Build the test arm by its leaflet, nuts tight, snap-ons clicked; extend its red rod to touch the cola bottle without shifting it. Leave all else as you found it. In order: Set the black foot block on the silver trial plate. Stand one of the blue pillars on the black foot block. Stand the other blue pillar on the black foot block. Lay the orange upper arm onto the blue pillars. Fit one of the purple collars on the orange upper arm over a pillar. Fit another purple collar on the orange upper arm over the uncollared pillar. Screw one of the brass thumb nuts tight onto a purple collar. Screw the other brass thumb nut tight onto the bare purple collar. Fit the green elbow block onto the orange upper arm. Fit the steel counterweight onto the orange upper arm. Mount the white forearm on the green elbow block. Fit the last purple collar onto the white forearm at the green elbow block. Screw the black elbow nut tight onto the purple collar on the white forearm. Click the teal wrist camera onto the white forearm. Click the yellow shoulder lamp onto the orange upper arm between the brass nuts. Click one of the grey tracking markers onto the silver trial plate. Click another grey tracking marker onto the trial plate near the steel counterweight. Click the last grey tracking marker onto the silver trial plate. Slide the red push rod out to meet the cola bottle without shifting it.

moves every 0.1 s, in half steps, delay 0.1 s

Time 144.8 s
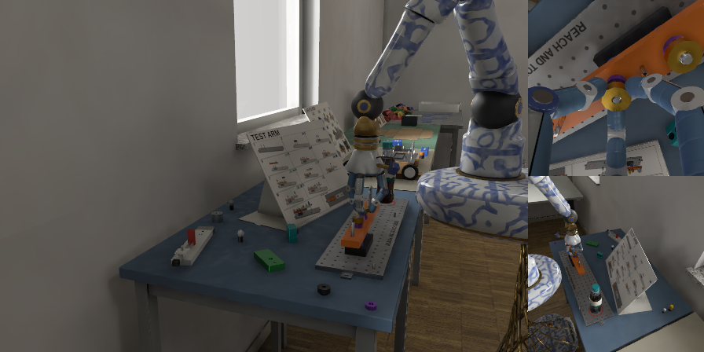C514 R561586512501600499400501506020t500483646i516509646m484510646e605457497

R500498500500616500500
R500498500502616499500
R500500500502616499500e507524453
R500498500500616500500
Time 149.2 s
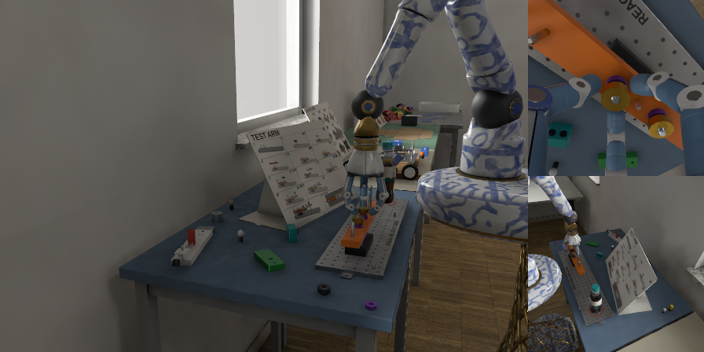C514 R560586512500600499503499400031t500476647i520511646m480512647e603454511

R498500501500388500500
R500500500500388500500
R500500500500388500500
R500500500500396500500e495500523
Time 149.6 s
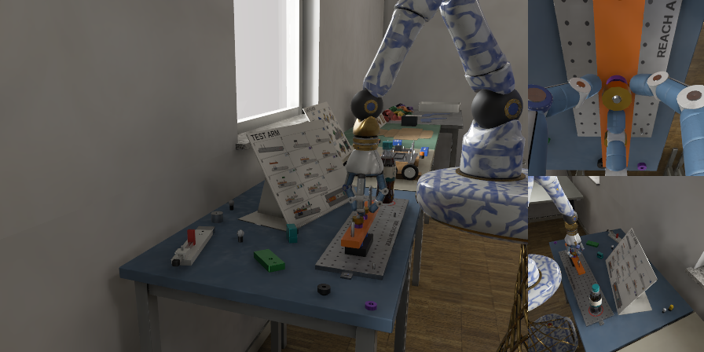C514 R560586512499600500578500438031t500476647i520511646m480512647e602454517

R500500500500436500500
R500498500500478500500
hold
R500500500
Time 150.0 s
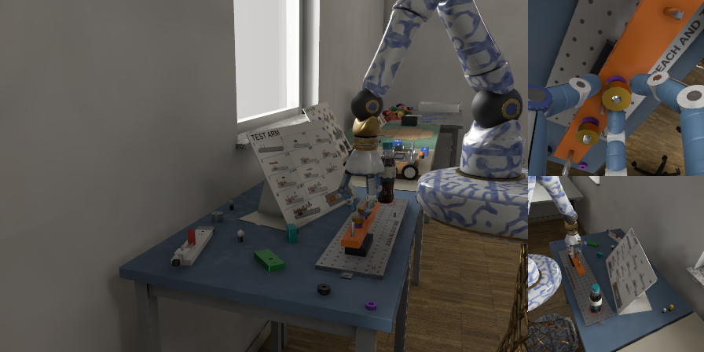C514 R560585512499600500593501463031t500476647i520511646m480512647e602453519

Rt500504500i498499501m503498500
R500500500497502499500t500506500i496498501m505497500
R501498502497512499500t500506500i496498500
R501500502500550500500t500506500i494497500m505497500
R503500501500592500500t500502499i497499499m503498499
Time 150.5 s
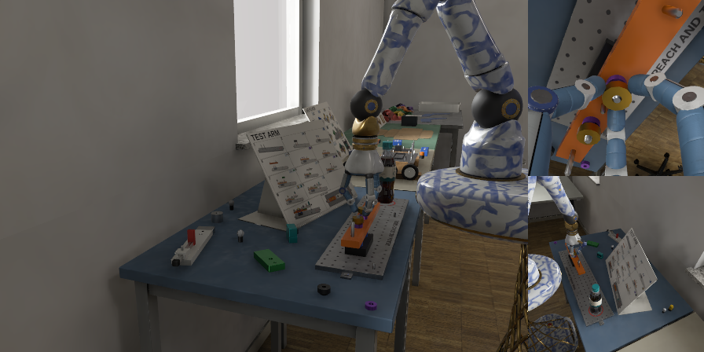C514 R560585512500600499589500454024t500482647i518510647m482511648e602454518

R502500499500610500500t500506497i492496496m509493495e506500468
R503500501502614499500t500511494i486493492m515490491
R502500499501616497500t500515493i483491490m518488489
R502500499499616498500t500514493i484491491
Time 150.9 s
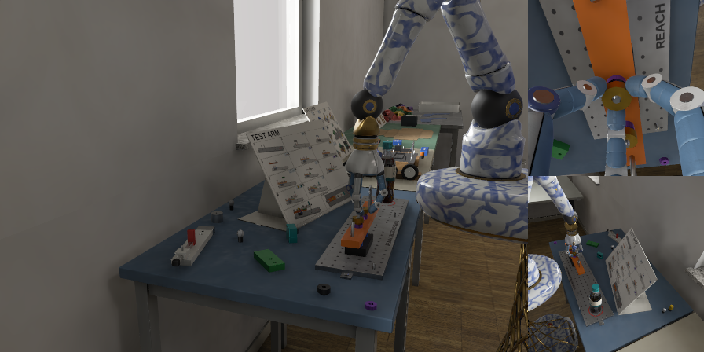C514 R560586512500600499526499403021t500482647i516509647m484510647e603454512

R502498499500616500500
R502498499502616499500e506506462
R502498499502616499500
R502498499500616500500
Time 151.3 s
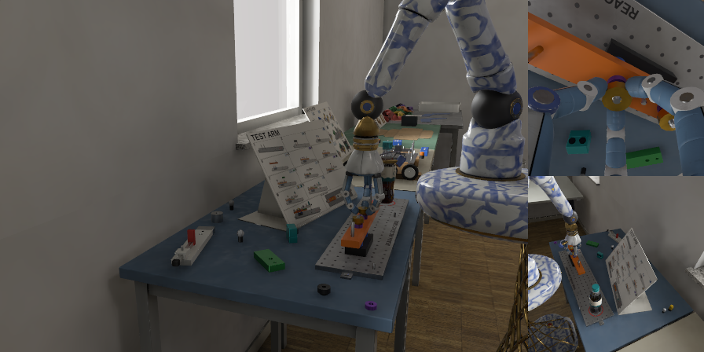C514 R560586512500600499451499413020t500483646i516509646m484509647e603455507

R502498499500616500500
R501498497499616498500e507512459
R499498498500616500500
R499498498500616500500
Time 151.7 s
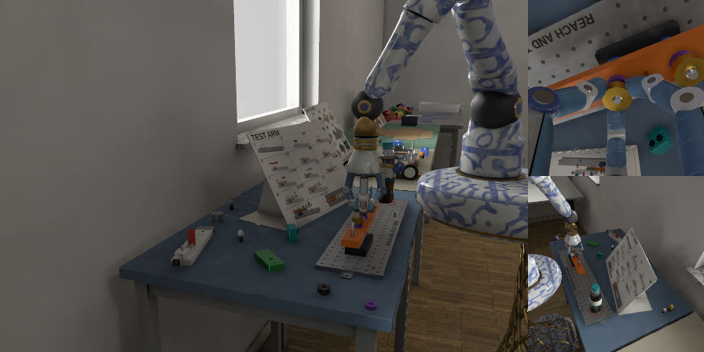C514 R561586512500600499401500484020t500483646i516509646m484510647e605457499

R499500498500616500500
R499500498502616499500e505518454
R499498498502616499500
R500498500500616500500e506524456
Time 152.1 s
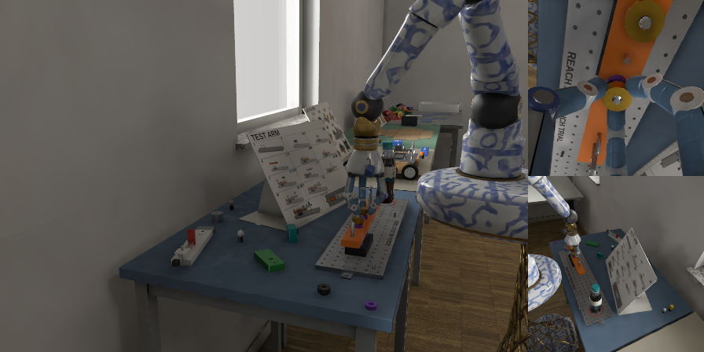C514 R561586512501600499426501567020t500483646i516509646m484509647e606460490

R498500501500616500500
R498500501500616500500
R498498501500616500500e507530458
R498498501500616500500
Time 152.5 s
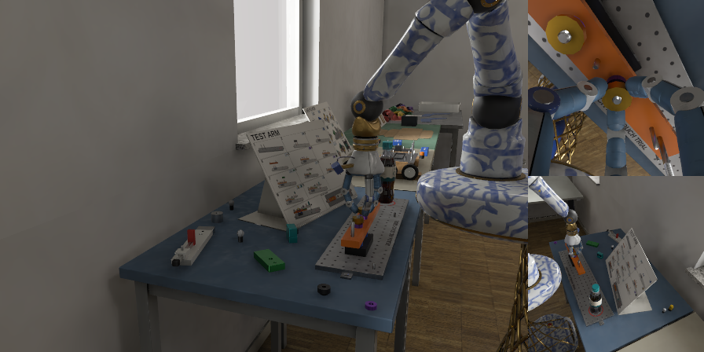C514 R561587512501600499505501600020t500483646i516509646m484509647e607465480

R500500500502616499500
R501500502501616497500e503534459
R501498502499616498500
R501500502500614500500e504534467
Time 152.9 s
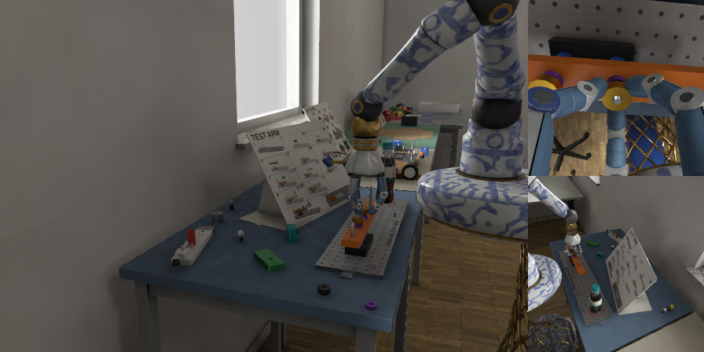C514 R561587512501600499581500559020t500483646i516509646m484509647e608473471

R501500502502602499500
R501498502502584499500
R501498502500550500500
hold
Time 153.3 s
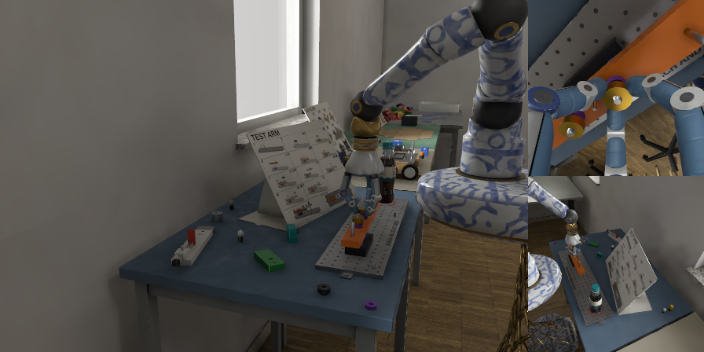C514 R561587512501600499598498482020t500483646i516509646m484509647e609479465

Rt500511495i486493493m514491492
Rt500510496i488494494m513492493
Rt500507497i491496496m509494495
R501498502500496500500t500502499i497498499m503498499
R501500502500486500500t500500499i501500500m500501500
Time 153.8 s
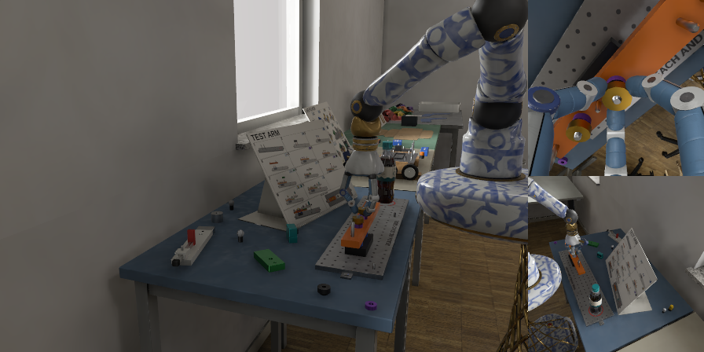C514 R561587512501600498598498479020t500483647i516509647m484509647e609479465

R500500500500448500500t500499500i501500500m499501500e499490509
R500500500500408500500t500499500i502501500
R502500499500390500500t500498500i502501500m499501500e497470528
R502498499498386501500t500496500i503501500m498501500
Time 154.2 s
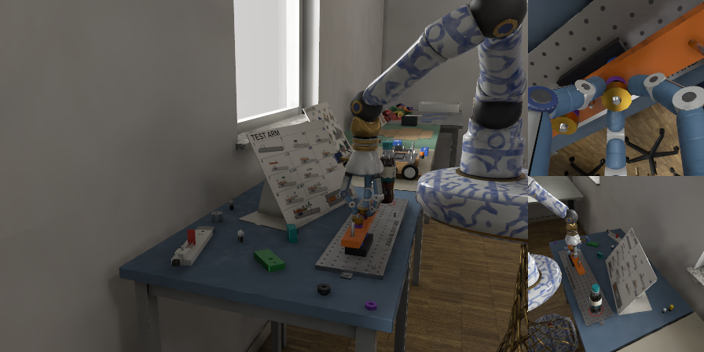C514 R561587512501600499598499518025t500481647i518510647m482510647e608476467

R500498500498386501500i502501500e496468533
R500498500501386502500
R499500498501386502500
R500500500498386501500
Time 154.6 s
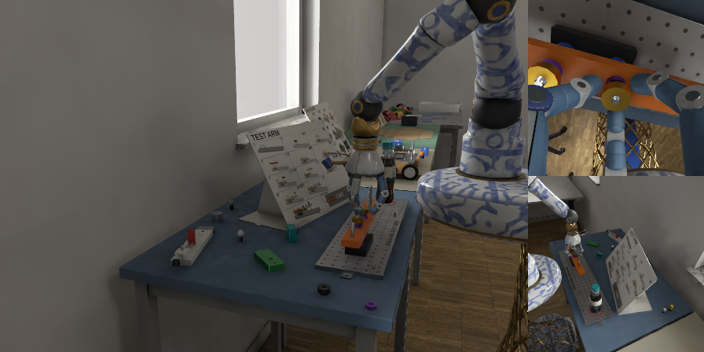C514 R561587512501600499550501587030t500477647i520511647m480511647e608469475

R500498500498388501500e494474540
R502498499500388500500
R502500499500388500500
R501500502500386500500
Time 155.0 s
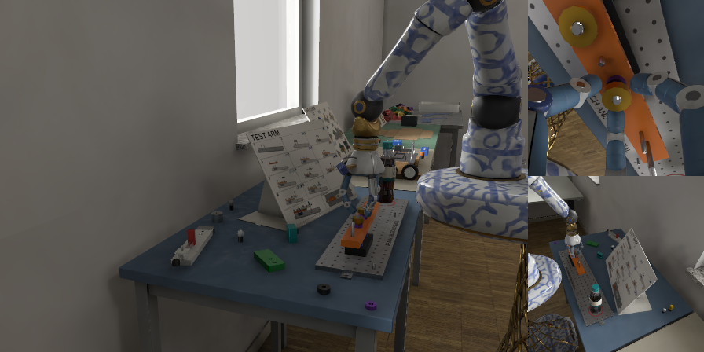C514 R561587511501600499466502594030t500477647i520511647m480511647e607463484

R501498502500386500500e494480540
R500498500498388501500
R500500500498388501500
R501500502500388500500e496488533
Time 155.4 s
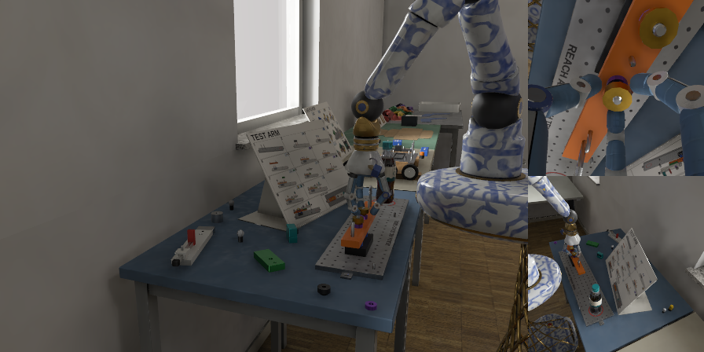C514 R561586512500600499406501535030t500477647i520511647m480511647e605458494

R500498500500388500500
R500498500500386500500
R501500502498386501500
R501500502498388501500e495494529
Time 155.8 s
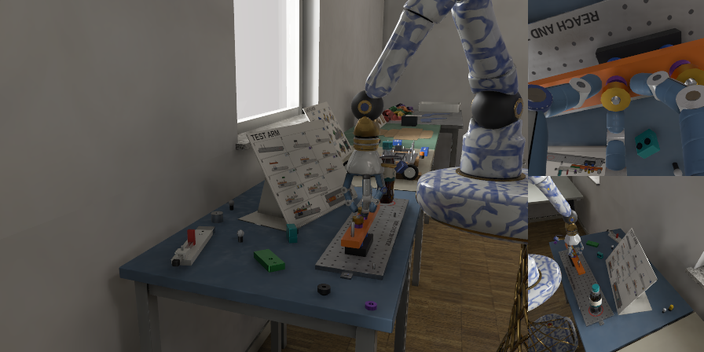C514 R561586512500600499413500450030t500477647i520511647m480511647e604456502

R500498500500388500500
R500500500500388500500
R498500501500388500500
R498498501498388501500
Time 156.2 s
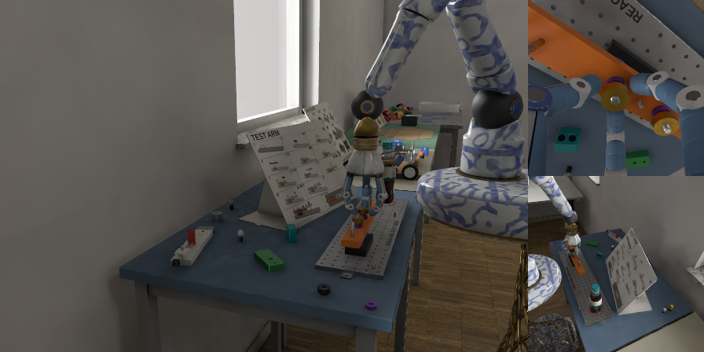C514 R561586512500600499481499402030t500477647i520511647m480511647e603454509

R500498500498388501500
R501500502501386502500e495498523
R500500500501386502500
R499500498500396500500
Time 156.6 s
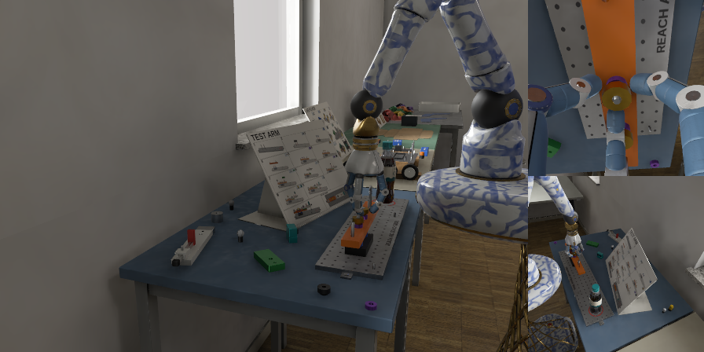C514 R560586512500600499571500430030t500477647i520511647m480511647e602454517

R498500501498436501500
hold
R502500499500498500500
hold
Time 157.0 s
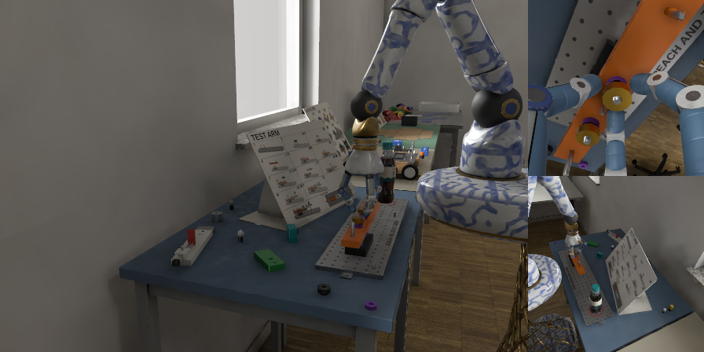C514 R560586512499600499593500463030t500477647i520511647m480511647e601454519

hold
R501498502500502500500t500503500i497499500m504498500
R501498502500512500500t500505500i495497500m506497500
R501498502502550499500t500505500i495497500
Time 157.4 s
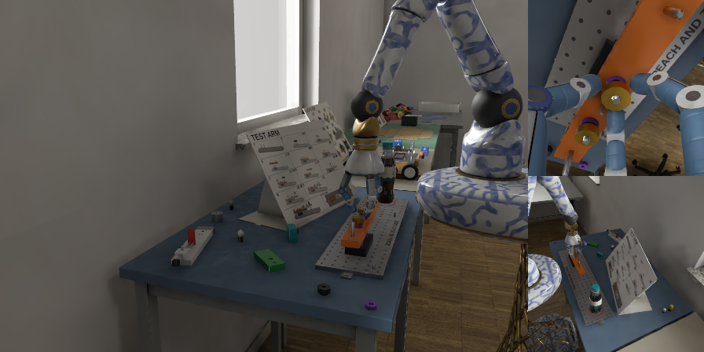C514 R560586512500600499593500462029t500477647i520511647m480511647e601453519

R501500502502592499500t500506500i495497500m502499499e507502470
R500500500500610500500t500500499
R500500500500614500500t500505497i492497496m509493495
R500500500500616500500t500510495i486494492m515489492
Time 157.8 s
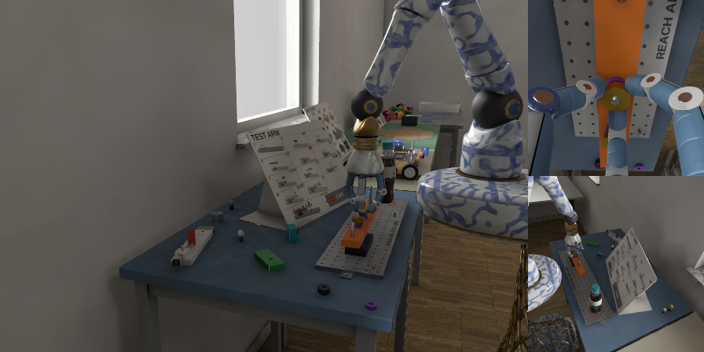C514 R560586512500600499556500417023t500482647i517508648m483512648e602454515

R500500500502618499500t500513494i481492489m520486489e504504463
R500500500502616499500
R500500500500616500500
R499500503500616500500i481494490m518487490
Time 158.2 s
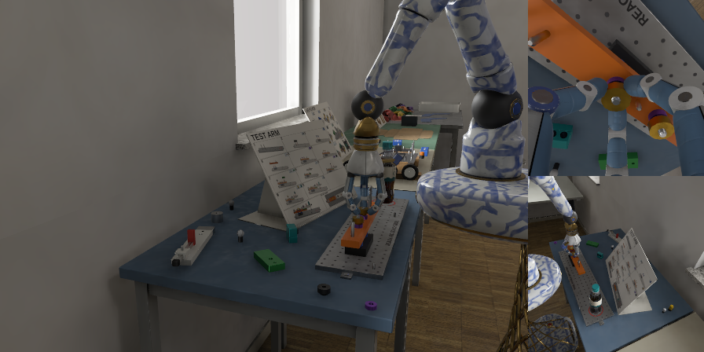C514 R561586512500600500471500404020t500483646i516507647m484511647e603455507

R498500501500616500500e506508460
R500498500500616500500
R501498502500616500500
R499500503502616499500
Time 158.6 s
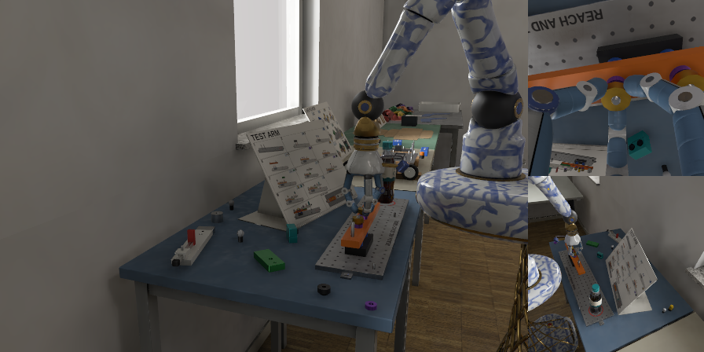C514 R561586512500600499407499463020t500483646i516507647m484511647e604456500

R501500502502616499500e506516456
R501500502500616500500
R501500502500616500500i480495490m517486490
R501500502500616500500e506522456
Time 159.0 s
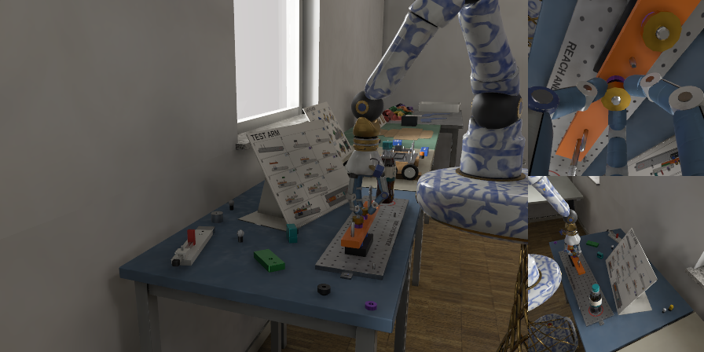C514 R561586512500600499419501558020t500483646i516507647m484511647e606460489

R501500502500616500500
R501500502500614500500
R501500502500616500500e505530454
R503500501500616500500
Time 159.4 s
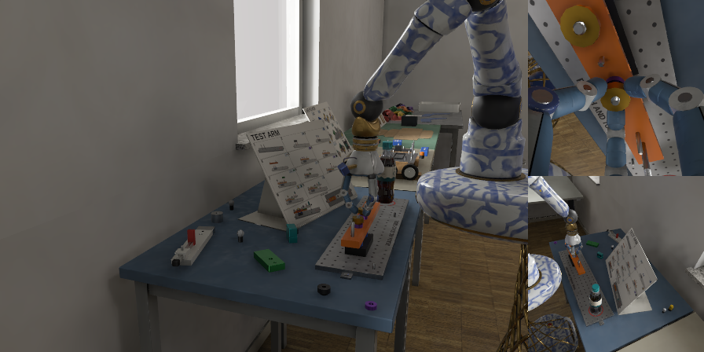C514 R560587512500600499482501598020t500483646i515508646m483510647e607464482

R503500501502616499500i482495490m519489489
R503500501500616500500e505534458
R502500499500616500500
R502500499500616500500
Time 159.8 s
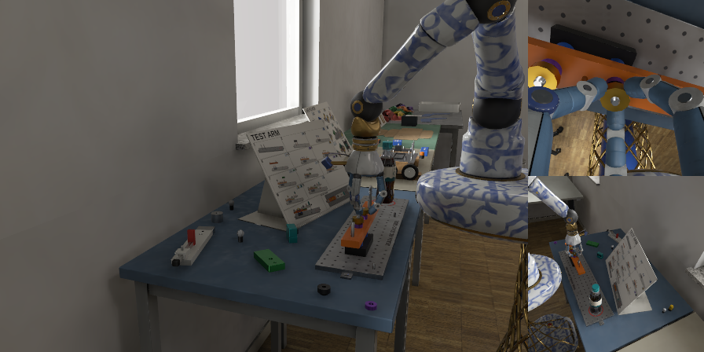C514 R561587512501600499566500575020t500483646i515508646m483510648e608471472

R503500501500614500500e506536466
R502500499500602500500
R500500500500584500500
R500500500500550500500
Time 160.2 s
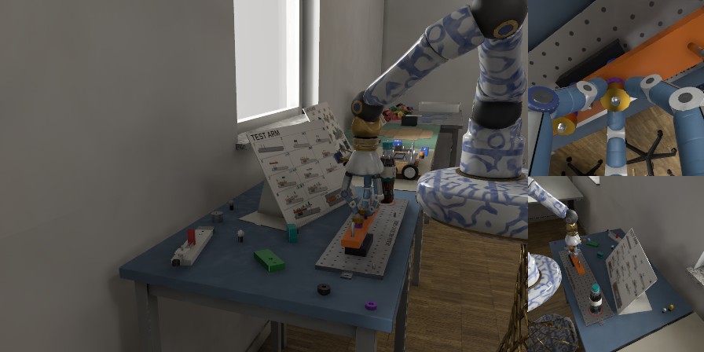C514 R561587512501600499600499493020t500483646i515508646m484510647e609479465

hold
hold
hold
R499498498500496500500t500506498i490497496m510494496
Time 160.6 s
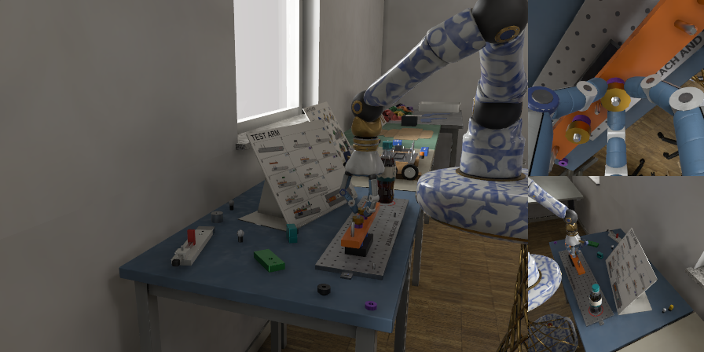C514 R561587512501600499598499478020t500483646i515508646m484510647e609480464

R499498498500484500500t500499500i499500500m501500500
R500500500500446500500i501500500m499500500e499490509
R500500500500406500500t500498500i501501500m499501500
R499500498500390500500i502500499m499501499
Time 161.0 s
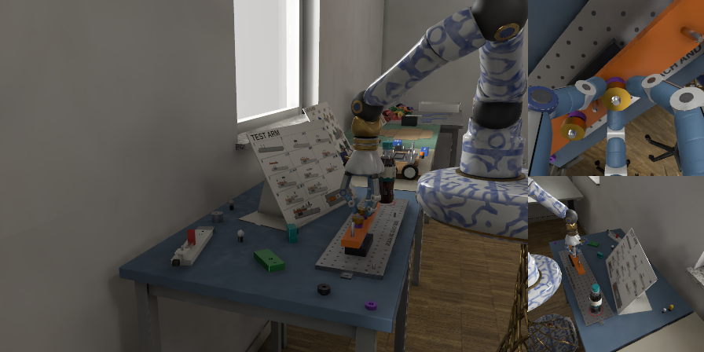C514 R561587512501600499600499497023t500481646i516509647m482510648e609479465

R500498500500386500500t500498499i502501499m498502499e497468528
R500498500500386500500i503501499m497502499
R499500498500386500500i502501500m498502500
R500500500500388500500t500499500
